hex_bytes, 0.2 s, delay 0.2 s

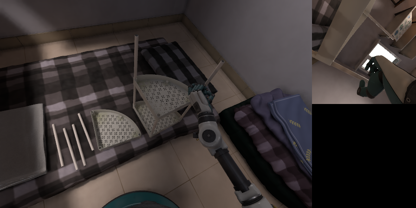R 280 468 364, 55 -1 83, -83 -9 55, 19, tips 17 23 106, 17 71 108, 6 43 74, -10 40 66, -22 39 60. Base. Head -17 32. Camera 1018, 13 86 49, 99 -15 0

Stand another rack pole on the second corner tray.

76F8097A9800800800CAE800800800800800800800800800800800800800800800800800800800800
